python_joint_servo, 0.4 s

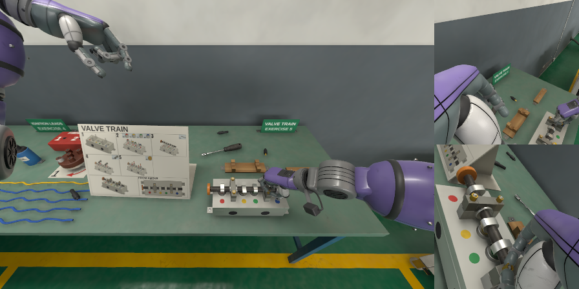R joints 86 72 -103 127 48 -34 30, 377 -180 109, 3 3 -100, 75 66 4, 0, tips 17 36 106, 19 56 108, 7 45 63, -11 42 56. L joints 90 41 -20 73 102 -111 13, 462 223 488, -41 -49 -77, -77 64 0, 25, tips 15 -19 125, 15 -75 125, 6 -43 74, -10 -40 66. Torso joints 514. Base. Head 0 42. Camera 117 0 575, 74 0 -67, 0 -100 0
right.servo_j([1.510, 1.263, -1.790, 2.211, 0.843, -0.595, 0.518])
right.gripper.move(0.000)
right.move_thumb(0.017, 0.036, 0.106)
right.move_index(0.019, 0.056, 0.108)
right.move_middle(0.007, 0.045, 0.063)
right.move_ring(-0.011, 0.042, 0.056)
left.servo_j([1.576, 0.710, -0.346, 1.268, 1.785, -1.931, 0.226])
left.gripper.move(0.025)
left.move_thumb(0.015, -0.019, 0.125)
left.move_index(0.015, -0.075, 0.125)
left.move_middle(0.006, -0.043, 0.074)
left.move_ring(-0.010, -0.040, 0.066)
torso.move(0.514)
base.move(0.000, 0.000, 0.000)
head.move(-0.001, 0.739)

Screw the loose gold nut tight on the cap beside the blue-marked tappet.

right.servo_j([1.276, 1.120, -1.603, 2.373, 0.340, -1.263, 1.475])
right.move_thumb(0.019, 0.044, 0.102)
right.move_index(0.021, 0.048, 0.104)
right.move_middle(0.007, 0.044, 0.064)
left.servo_j([1.577, 0.711, -0.346, 1.268, 1.785, -1.931, 0.225])
left.move_middle(0.006, -0.043, 0.075)
head.move(-0.002, 0.738)
